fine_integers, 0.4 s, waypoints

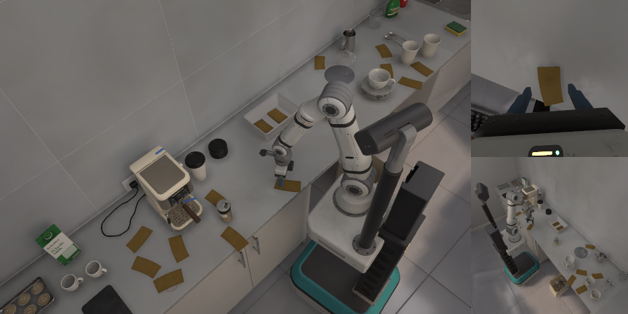R 363 77 68, -1 0 -100, 40 -92 0, 74. Base. Camera -223 855 1534, 45 -40 -80, -76 -65 -11
36348,7729,6813,-30718,-6392,82,7426,0,0,0

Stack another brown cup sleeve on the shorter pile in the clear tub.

36453,7670,1718,-30720,-6370,82,7326,2,0,0
